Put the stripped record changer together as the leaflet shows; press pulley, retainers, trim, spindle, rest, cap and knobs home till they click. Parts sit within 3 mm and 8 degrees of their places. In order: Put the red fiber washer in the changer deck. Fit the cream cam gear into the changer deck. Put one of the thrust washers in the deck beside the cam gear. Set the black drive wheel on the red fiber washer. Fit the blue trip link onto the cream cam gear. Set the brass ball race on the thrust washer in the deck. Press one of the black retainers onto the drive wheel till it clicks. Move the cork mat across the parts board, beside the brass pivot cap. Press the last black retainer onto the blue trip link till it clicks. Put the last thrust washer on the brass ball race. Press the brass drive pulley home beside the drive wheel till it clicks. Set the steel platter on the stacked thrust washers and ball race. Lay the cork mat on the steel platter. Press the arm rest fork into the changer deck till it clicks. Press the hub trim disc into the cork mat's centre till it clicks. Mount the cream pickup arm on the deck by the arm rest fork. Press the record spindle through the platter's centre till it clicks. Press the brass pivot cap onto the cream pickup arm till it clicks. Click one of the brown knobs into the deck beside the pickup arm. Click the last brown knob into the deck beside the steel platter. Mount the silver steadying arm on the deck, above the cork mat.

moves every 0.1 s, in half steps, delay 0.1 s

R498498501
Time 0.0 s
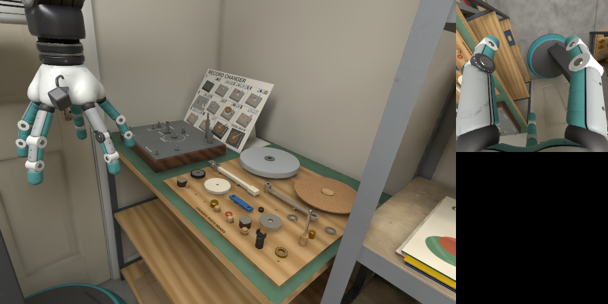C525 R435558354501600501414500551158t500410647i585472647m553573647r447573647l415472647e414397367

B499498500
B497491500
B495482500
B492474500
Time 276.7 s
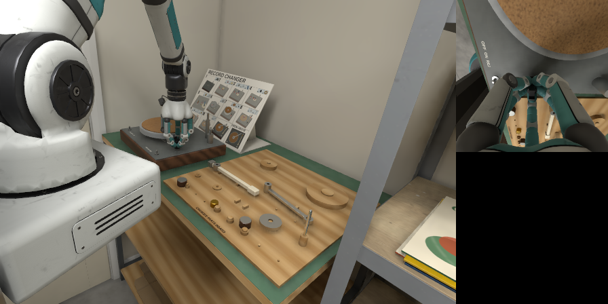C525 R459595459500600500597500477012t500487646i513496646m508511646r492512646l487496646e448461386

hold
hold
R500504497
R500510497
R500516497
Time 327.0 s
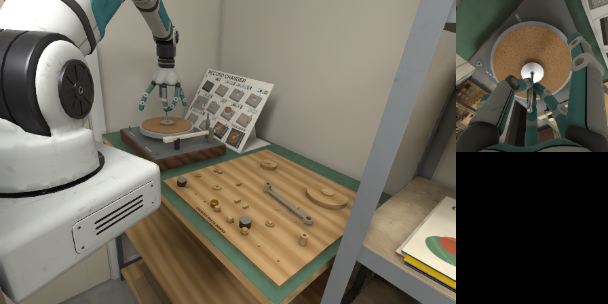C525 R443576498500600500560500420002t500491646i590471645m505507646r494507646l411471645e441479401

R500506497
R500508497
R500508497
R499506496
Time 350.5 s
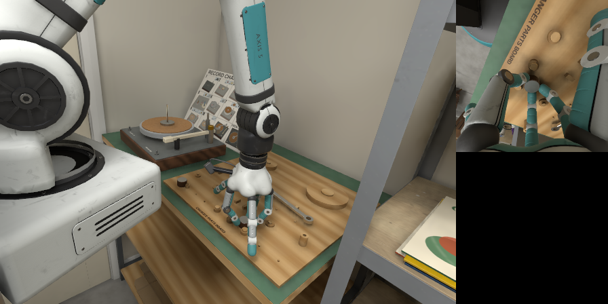C525 R514607377500600500594500534024t500480646i611464631m512516646r489516646l390465632e481451353

Ri494502505m485479483l506502505
Ri494502505l506502505
Ri494502504l506502504
Ri494502504l506502504
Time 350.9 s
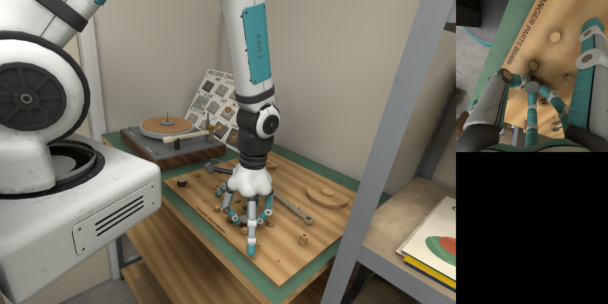C525 R515607377500600500594500534023t500481645i603466637m512516646r489516646l397467638e481451353

R500494497i494502504l507502504
R500486497i493502504l507502504
R497474500i493502504l507502504
R494460502500502500500r514479483l506502503
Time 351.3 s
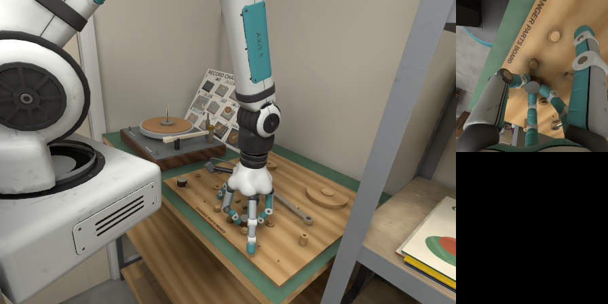C525 R515604377500600500594500534023t500481645i594469643m512516646r489516646l406470643e479450352

R485444510500506500500i496502502
R474430526500514500500
R457430543500522500500
R442440556500530500500i498500501r514479484l501500501
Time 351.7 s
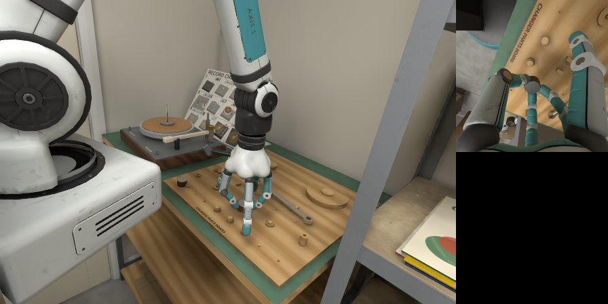C525 R509591383501600500597499525023t500481645i591471644m512516646r489516645l410471645e466443347

R433454565501534502500
R432466570501534502500
R432474570501536502500
R432482570501536502500
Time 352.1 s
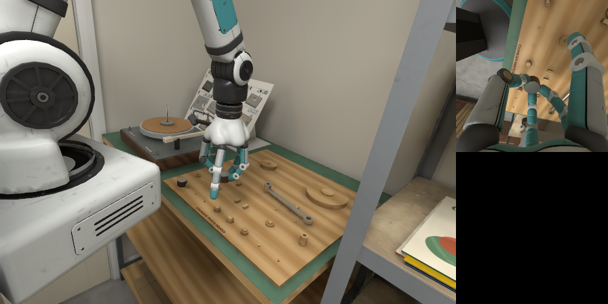C525 R496584395501600500600499503023t500481645i589471645m512516646r489516645l410471645e456440347

R432486570501536502500
R432490570501536502500
R431494569501536502500
R429496570501536502500
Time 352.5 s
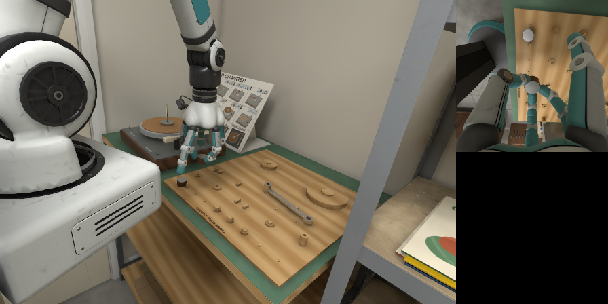C525 R481581410501600500597499476023t500481645i589471645m512516646r489516645l411471645e452441352

R430498571501536502500
R432500570501536502500
R433502567501536502500
R431504569501536502500m484478482l500500499
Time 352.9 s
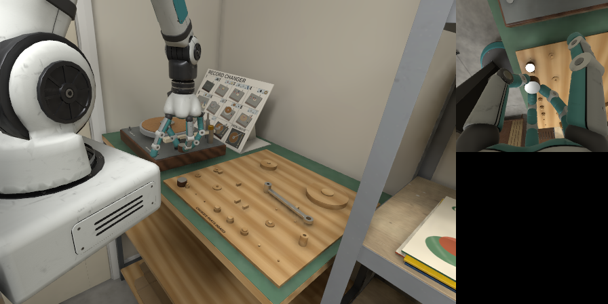C525 R466581426501600499587499451023t500481645i589471645m512516646r489516645l411471645e448444360

R432508570501536502500
R434512569503536500500
R436520562503532500500
R445532554501528502500
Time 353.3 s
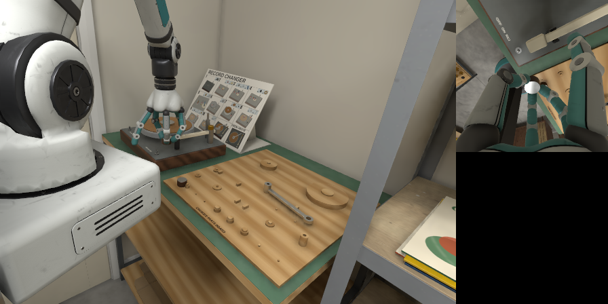C525 R450584442501600500569499428023t500481645i589471645m512516646r489516645l411471645e443449371

R462538537501520502500
R484534516
R498522501503502500500
R502510496
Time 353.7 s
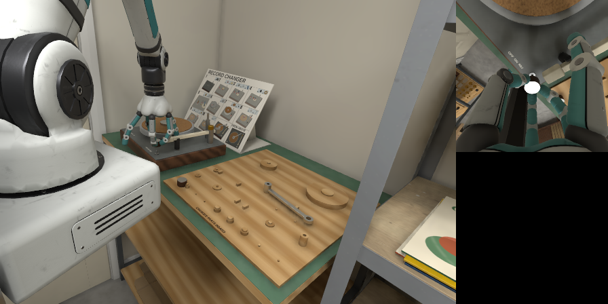C525 R445591448500600500562500422023t500481645i589471645m512516646r489516645l411471645e441454378

R501504494
hold
hold
hold
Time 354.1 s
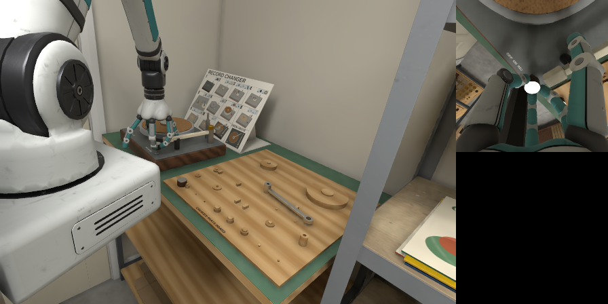C525 R445592447500600500562500422023t500481645i589471645m512516646r489516645l411471645e442454379

hold
hold
hold
R502498496
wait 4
R500502497
R500506497
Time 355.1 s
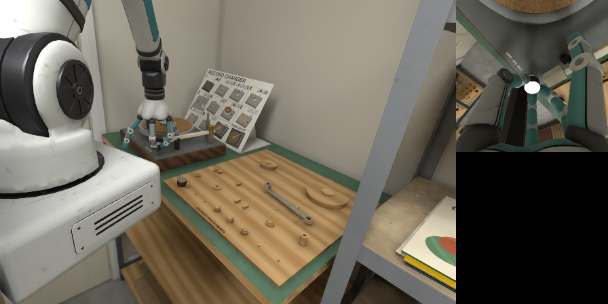C525 R445593447500600500562500422023t500481645i589471645m512516646r489516645l411471645e442454379

R500508497
R500508497
R500508497
R500508497
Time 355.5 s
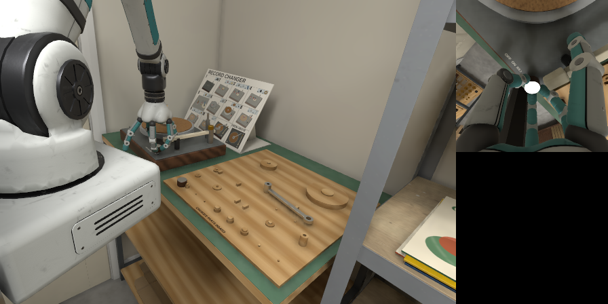C525 R445595447500600500562500422023t500481645i589471645m512516646r489516645l411471645e442455380

R500508497
hold
R500502497
hold
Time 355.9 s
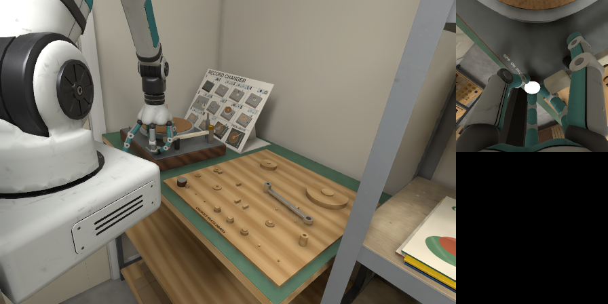C525 R445596447500600500562500422023t500481645i589471645m512516646r489516645l411471645e442456381

hold
hold
R502504499
R502510499m485477482r513480485l500500501
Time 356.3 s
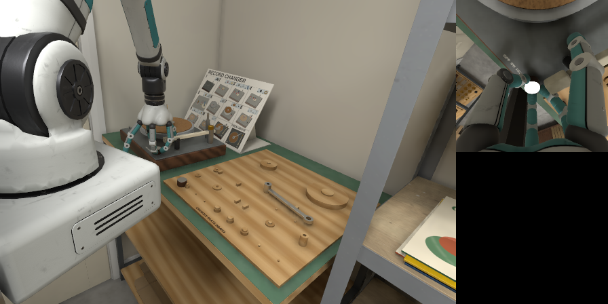C525 R445597447500600500562500422023t500481645i589471645m511516645r489516645l411471645e442456381

R500514497
R500518497
hold
R502514496t500527481m486479485r515479484
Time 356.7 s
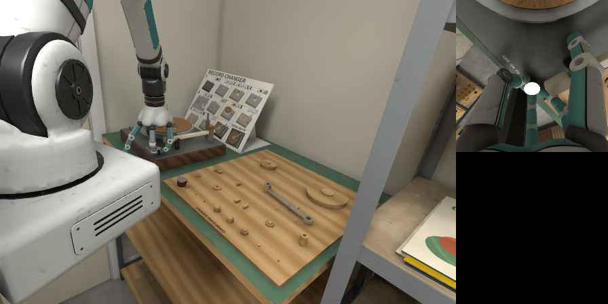C525 R445597447500600501562500422023t500481645i589471645m511516644r488515645l411471645e442457382

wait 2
R502506496t500514492m493489493r508489493
R502500496t500499500m500499500r500499500
R502498496m501500500r500501500
R500500497
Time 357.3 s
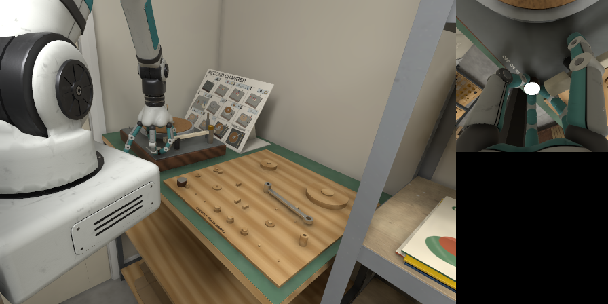C525 R445597447500600500563500422026t500479645i589471645m512517645r487517646l411471645e442456381

Rt500500499m500501500r500500499
Rr500500499
Rt500496500m502503500r498503500
Rt500496500m502503500r498503500
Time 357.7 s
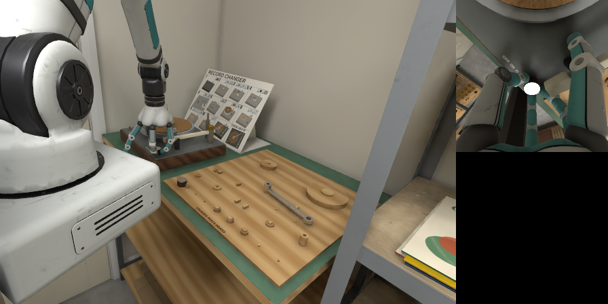C525 R445597447500600500562500422028t500478644i589471645m512519645r487518645l411471645e442456382

Rr498503500
R500496497t500498501i511496494m502502501r498503501l489496493
R500488497t500497501i515495491m503503501r498504501l487496492
R502480496t500496501i515496491r498503501l487496492
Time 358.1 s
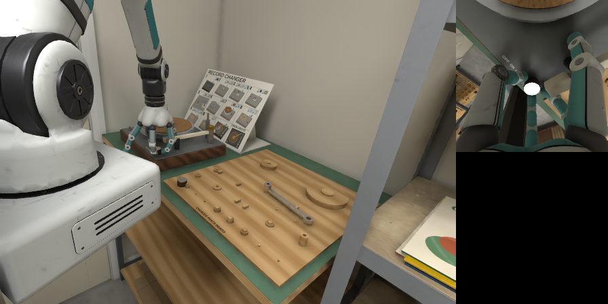C525 R445597447500600500562500422036t500474645i594469643m515521646r484521646l406469643e442456381

R502470496500498500500t500497501i512497491l487496491
R504462495500494500500i509497492l489497492
R509458489500484500500i504499496l492498493
R513462481500474500500i503499498m501501500r499501500l496499496
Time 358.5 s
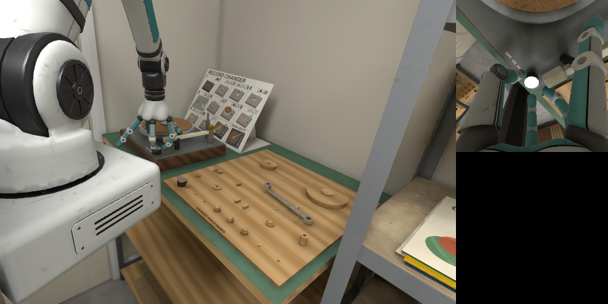C525 R446590446500600500567500426042t500470646i607465635m517524646r483523646l390464631e442452376

R517468478500466500500l497499497
R518476477500464500500i504499497l498499498
R520484476500462500500i505498496
R520488476500462500500l496499496
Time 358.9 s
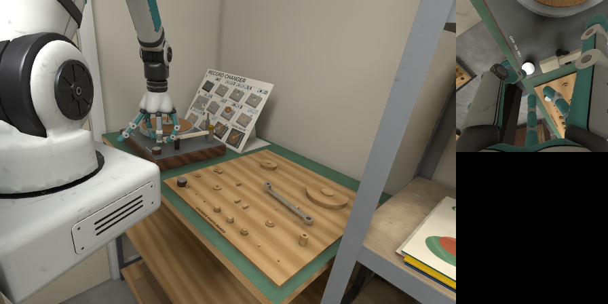C525 R449585443500600501582500443044t500470646i610464632m517525646r482524646l390464632e443449371

R518490477500462500500
R518490477500464500500
R520494476500464500500
R518494477500464500500
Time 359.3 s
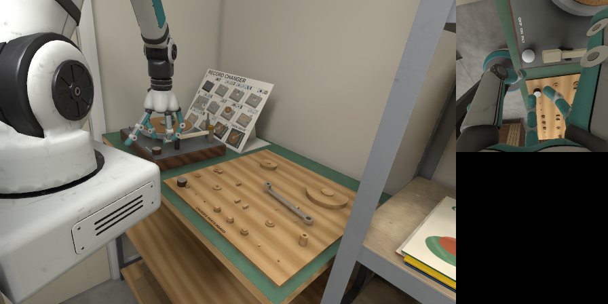C525 R453583438500600501595500468044t500470646i612463629m518525646r482524646l389464631e445447367

R518496477499462498500
R520498476499462498500
R520498476500464500500
R517498476500464500500
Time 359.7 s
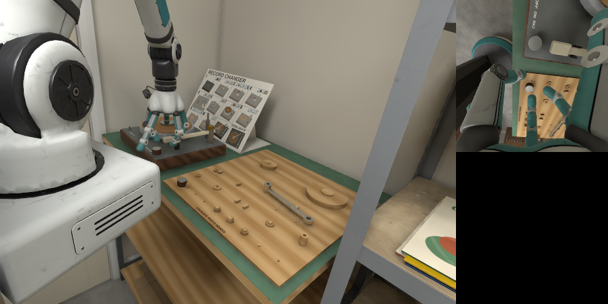C525 R457583434500600500600500495044t500470646i613463629m518525646r482524646l389464631e446445364

R518500477500464500500
R518502477500462500500
R520502476500462500500
R520502476500464500500
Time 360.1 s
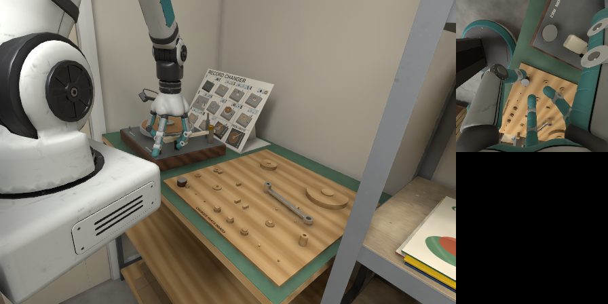C525 R461583429500600500597500523044t500470646i613463629m518525646r482524646l389464631e447444362

R520506476500464500500
R518508477500462500500
R518510477500462500500
R518514477499464498500
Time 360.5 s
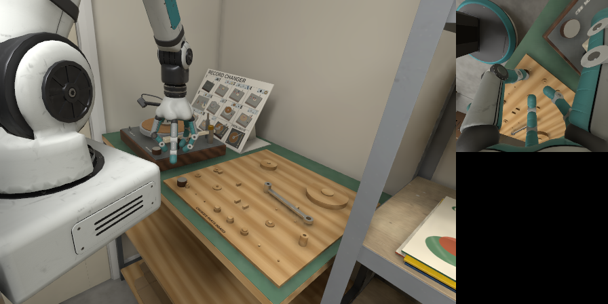C525 R465585425500600500587500549044t500470646i613463629m518525646r482524646l389464631e449444361

R519522474499464498500
R518532477500464500500
R517548478500468500500
R514562482500474500500
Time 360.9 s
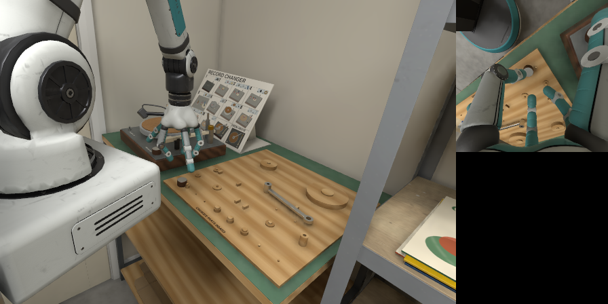C525 R469591421500600500571500570044t500470646i613463629m518525646r482524646l389464631e452446365

R507554490500484500500
R504538495
R500520497
R500508497
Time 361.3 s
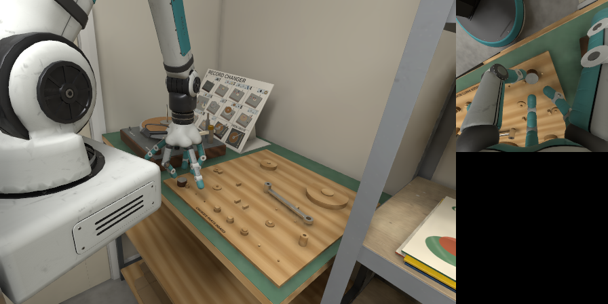C525 R470602419500600499564500577044t500470646i613463629m518525646r482524646l389464631e454450371

hold
R500500497
hold
hold
R500504497
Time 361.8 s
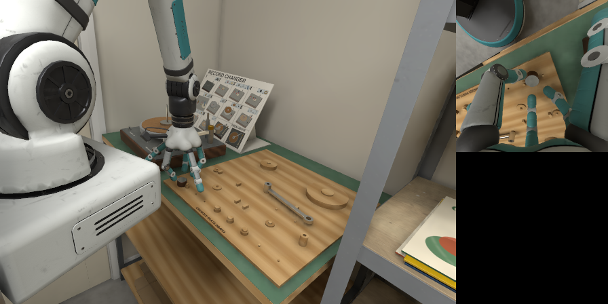C525 R470602419500600500564500577044t500470646i613463629m518525646r482524646l389464631e455451372

R500512497
R500518497
R500518497
R500514497
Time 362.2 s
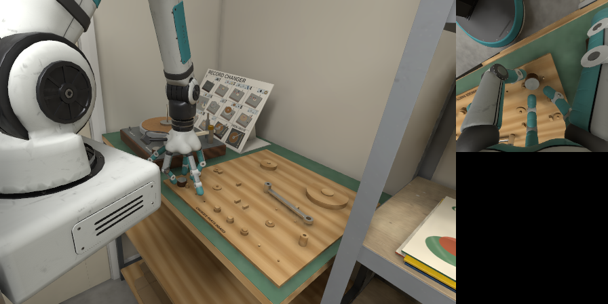C525 R470606419500600500564500577044t500470646i613463629m518525646r482524646l389464631e455453374

R500508497
hold
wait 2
Rt500503500m499498500r502498500l498499498
Rt500506500m497495500r504495500
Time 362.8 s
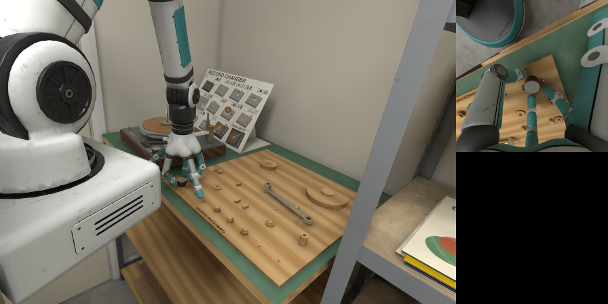C525 R470607419500600500564500577043t500471646i613463629m517524646r482524646l389464631e456453375

Rt500509500m495492500r506493500
Rt500511500m493491500r506491500
Rt500511500m493491500r507490500
Rt500504498i499500501m498497498r502496498
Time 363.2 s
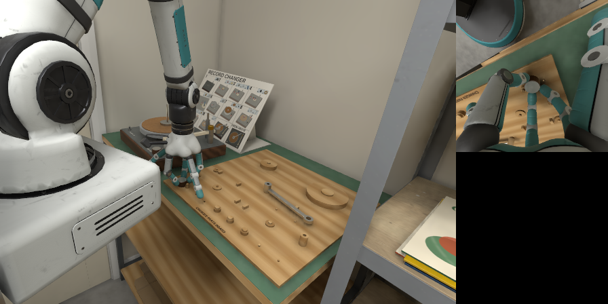C525 R470607419500600500564500577026t500480648i613463629m513517648r487517648l389464631e456453375

Rt500516489i496502504m491488491r509488491l501500501
Rt500526479i494502505m486481483r515480482l504501504
Rt500528479i494502505m485479483r516479482l507502506
Ri494502505l507502506
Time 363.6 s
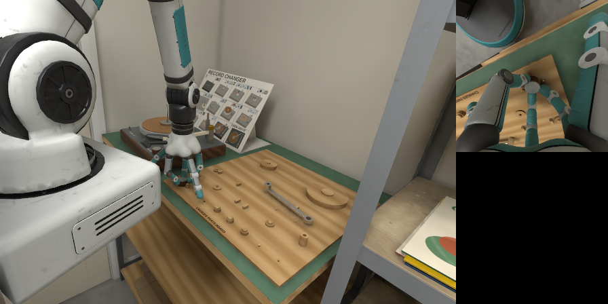C525 R470607419500600500564500577024t500482645i607465634m513516646r488517646l392465634e456453375

Ri494502505m484480484l507502505
Ri494502504l505502504
Ri494502504r516479483
R500494497i494502504l504501503
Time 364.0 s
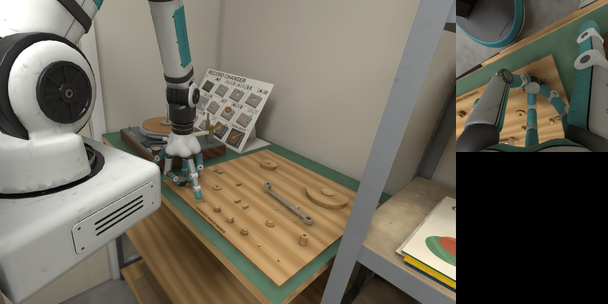C525 R470607419500600500564500577024t500482645i600467639m512517646r488517646l399467639e456453375

R500486497t500525482i493502504l502500501
R499472498i493502504
R498460501
R491444511500504500500i495502503m484480483r517479482
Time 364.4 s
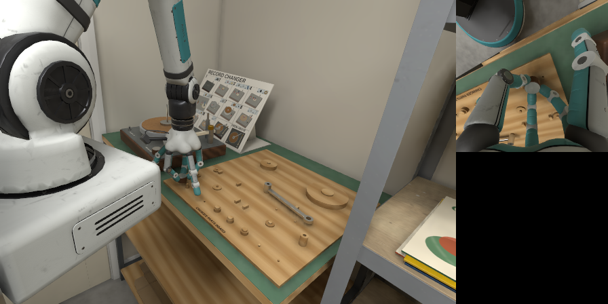C525 R470602419500600500564500577024t500482645i593470643m512517646r488517646l404468642e454451371

R479428525500510500500
R465424544500516500500
R453432558500520500500
R445446571500524500500
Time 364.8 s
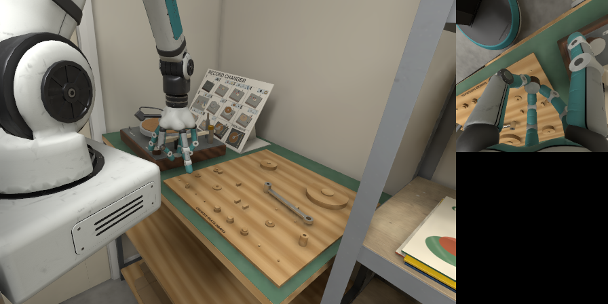C525 R461586430501600500573500568024t500482645i590471645m512517645r488517646l404468643e448446365

R441460576501526502500
R438470578501526502500
R436478580501528502500
R435482581501528502500
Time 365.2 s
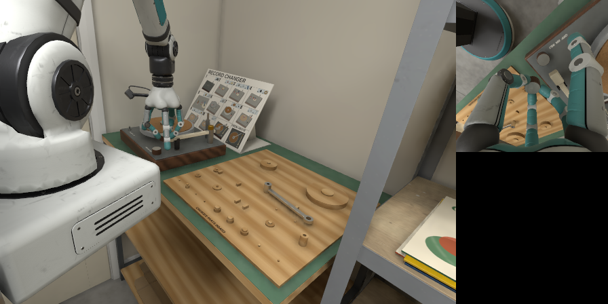C525 R449580445500600500584500554024t500482645i590471645m512517645r488517646l404468643e443449371

R435488581501528502500
R435492581500528500500
R435494581500528500500
R435496581501528502500
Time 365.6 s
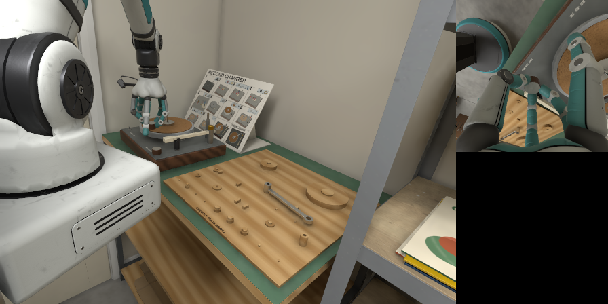C525 R434579463501600499594500535024t500482645i590471645m512517645r488517646l404468643e437456381

R435498581503528500500
R435502581503528500500m483480484
R435504581501528502500
R435510581501528502500
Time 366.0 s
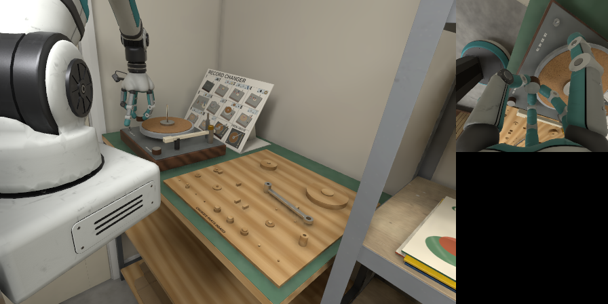C525 R420579481500600499599500514024t500482645i590471645m512517645r488517646l404468643e431468392

R436516580503526500500
R442528570503524500500
R453540558503520500500
R471544538501514502500t500525483r518479482
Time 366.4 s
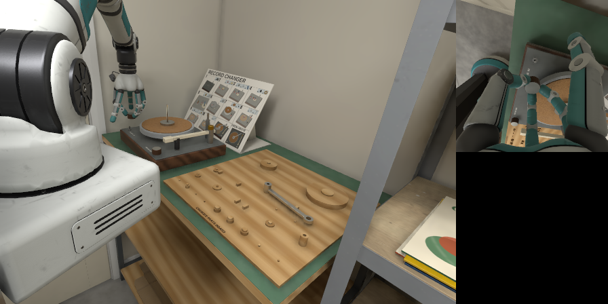C525 R407586497500600500600500496024t500482645i590471645m512517645r488517646l404468643e425486403

R489538515
R498524501
R499510496
R500504497502500499500
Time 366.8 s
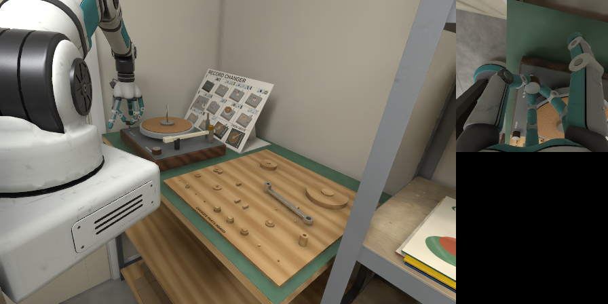C525 R405592499500600500600500494024t500482645i590471645m512517645r488517646l404468643e424492406

hold
hold
Rm482481484
hold
R501498494
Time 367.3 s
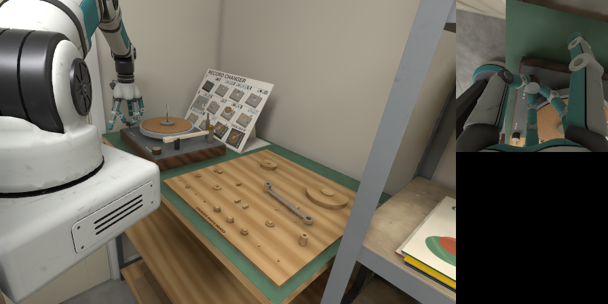C525 R406592499500600500600500493024t500482645i590471645m512517645r488517646l404468643e424492406

R501502494
R499504496
R499506496
R499506496
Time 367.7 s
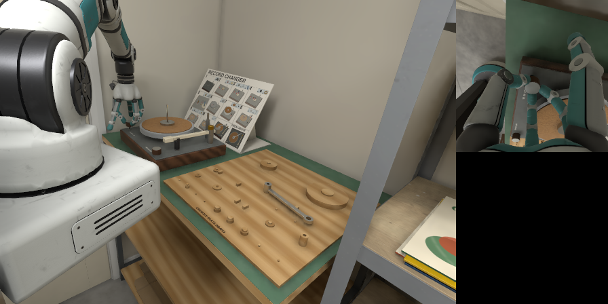C525 R405593499500600500600500493024t500482645i590471645m512517645r488517646l404468643e423492406

R502508496
R502508496
R500508497
R502506496
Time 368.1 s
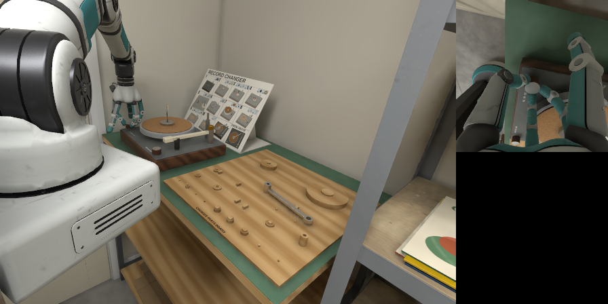C525 R405595499500600500600500493024t500482645i590471645m512517645r488517646l404468643e423493406

hold
hold
R502504496r519479481
R502508496
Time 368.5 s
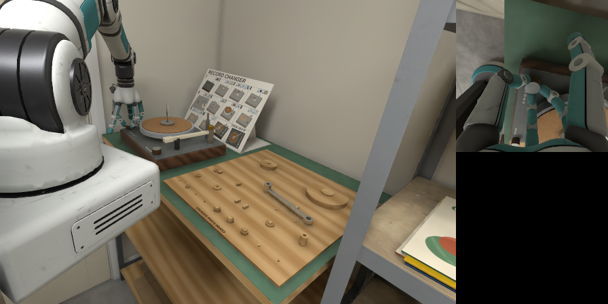C525 R405596499500600500600500493024t500482645i590471645m512517645r488517646l404468643e423494406

R502514496
R502518496
hold
hold
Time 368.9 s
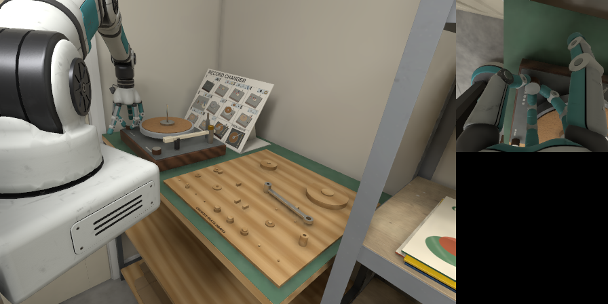C525 R405597499500600501600500493023t500482645i590471645m512517645r488517645l404468643e423495406

hold
R502506496t500519488m486485489r515484488l497499498
R502500496t500507497m495495497r505494497l499500499
R502498496t500499500m499500500r500500501l499500500
Rm500501500r500501500
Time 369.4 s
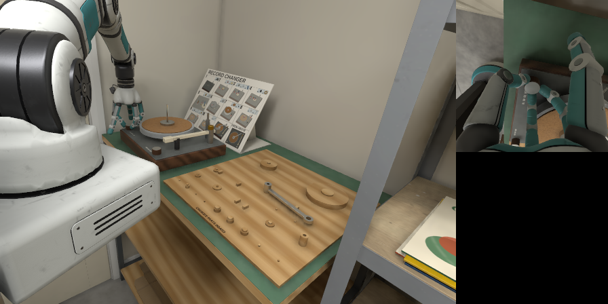C525 R405597499500600500600500493026t500480646i590471645m513517645r487517646l406469644e423494406

R502494496t500500499m500501500r500501499l498499499
R501486494t500500499r500501499
R501472494t500497500i503499499m502503500r499503500l498499499
R500458497t500494500i510497495m504505500r497505500l494498496
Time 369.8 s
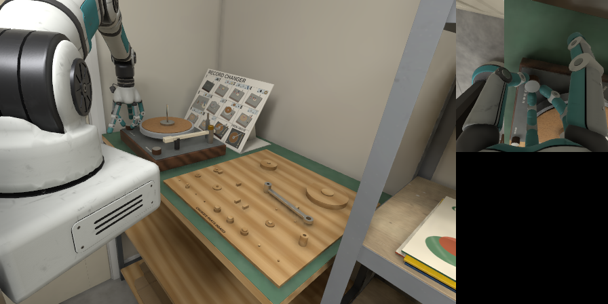C525 R406594499500600500600500493029t500478645i590471645m513519646r487519645l404468643e423492406

R500456497t500493501i515495490r497504501
R500464497i514495490m502503501r497503501l490497492
R500476497i509497493l494498495
R500486497i509497492l490497492
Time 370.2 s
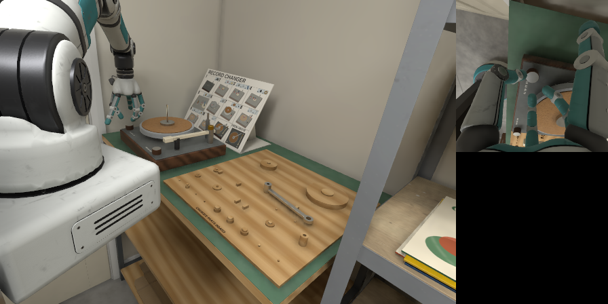C525 R405587499500600500600500493041t500471646i606466635m517523646r484523646l397466637e424489404

R500494497
Ri505498496
Rl494498494
Rl496499496
Rm501501500r499501500
